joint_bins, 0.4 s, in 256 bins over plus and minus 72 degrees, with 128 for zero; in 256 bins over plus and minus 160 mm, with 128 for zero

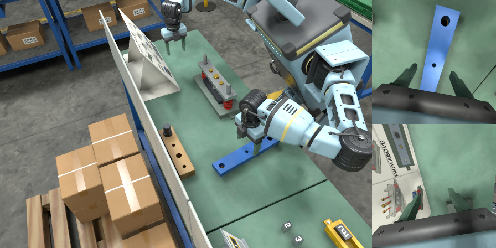R joints 140 55 -106 104 -78 89 -49, 499 -302 973, -1 0 -100, -99 -11 1, 70. L joints 119 71 -86 129 93 -94 -107, 393 313 929, 0 0 -100, -25 97 0, 81. Torso joints 382. Base. Camera 744 922 1811, -14 -66 -74, -96 28 -7

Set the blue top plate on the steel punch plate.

128 128 128 128 128 128 128 162 124 129 127 128 124 132 127 169 128 128 128 128
